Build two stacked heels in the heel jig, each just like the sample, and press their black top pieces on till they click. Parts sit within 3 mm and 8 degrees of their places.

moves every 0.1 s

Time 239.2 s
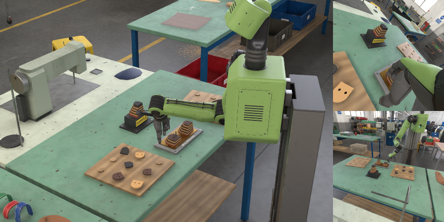C530 R489799715506599489513510599060t515509624i524584626m506584626r490540566e556747678

B485500536
R501499499 B479499550
R501498498 B476499557
B475499557
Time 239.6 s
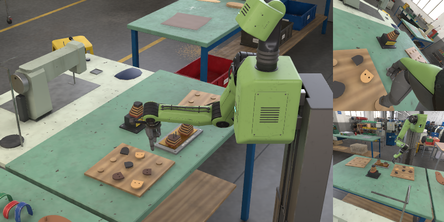C530 R480799699507599490498511599060t515509624i524584626m506584626r490540566e552747674

B478499550
B484499538
B492500519
R499501501
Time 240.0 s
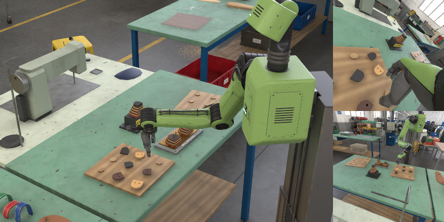C530 R476799689508599490489510599060t515509624i524584626m506584626r490540566e550747670

hold
hold
hold
hold
